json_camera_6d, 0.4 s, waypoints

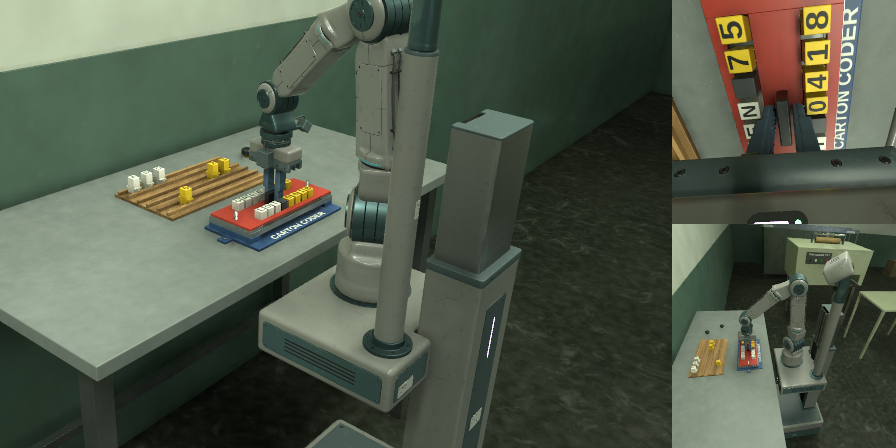R -137 -64 1665, -7 90 43, 80 31 -51, 17. Base. Camera 723, 7 -90 -43
{"arm": {"position": [-0.137, -0.064, 1.665], "rotation": [0.589, -0.308, 0.747, 0.805, 0.305, -0.509], "gripper": 0.017}, "base": [0.000, 0.000, 0.000]}

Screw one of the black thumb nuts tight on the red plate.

{"arm": {"position": [-0.135, -0.080, 1.659], "rotation": [0.589, -0.308, 0.747, 0.805, 0.306, -0.509], "gripper": 0.018}, "base": [0.000, 0.000, 0.001]}
